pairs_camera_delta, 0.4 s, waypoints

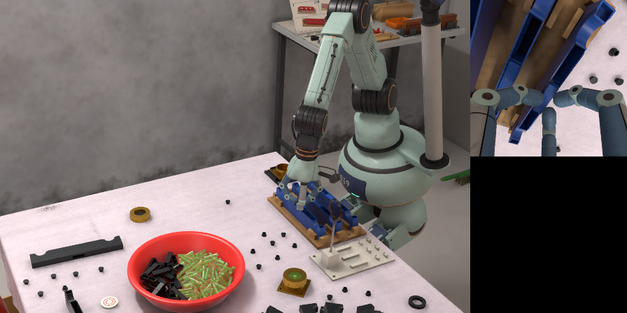R 175 132 1869, -8 89 45, -88 14 -44, 14, tips 0 -16 133, 12 8 132, -13 8 132. Base. Camera 1068, 1 -88 -48

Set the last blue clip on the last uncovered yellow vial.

position x=+0 y=+3 z=+2 grip=-3 thumb thumb_x=+0 thumb_y=+2 thumb_z=-1 index index_x=-1 index_y=-1 index_z=-1 middle middle_x=+1 middle_y=-1 middle_z=-1 | base forward=+0 left=+0 turn_left=+0.0
